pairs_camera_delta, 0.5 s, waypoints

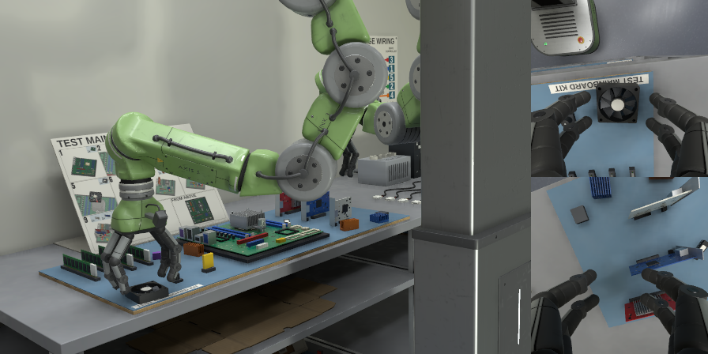R 189 -10 1720, 4 99 16, -87 11 -47, 56, tips 19 -36 146, 18 36 147, -18 36 147, -18 -36 147. L -219 182 1138, 5 98 17, -80 14 -59, 74, tips 18 45 147, 18 -44 146, -18 -45 146, -18 45 146. Base. Camera 1258, -4 -99 -16

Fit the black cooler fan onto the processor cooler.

R: position x=+0 y=+0 z=+0 grip=+1 thumb thumb_x=+0 thumb_y=+0 thumb_z=+0 index index_x=+0 index_y=+0 index_z=+0 middle middle_x=+0 middle_y=+0 middle_z=+0 ring ring_x=+0 ring_y=+0 ring_z=+0 | L: position x=+3 y=+18 z=+5 rotation rx=-0.2 ry=-0.5 rz=+0.0 grip=+1 thumb thumb_x=+0 thumb_y=+0 thumb_z=+0 index index_x=+0 index_y=-1 index_z=+0 middle middle_x=+0 middle_y=+0 middle_z=+0 ring ring_x=+0 ring_y=+0 ring_z=+0 | base forward=+0 left=+0 turn_left=+0.0
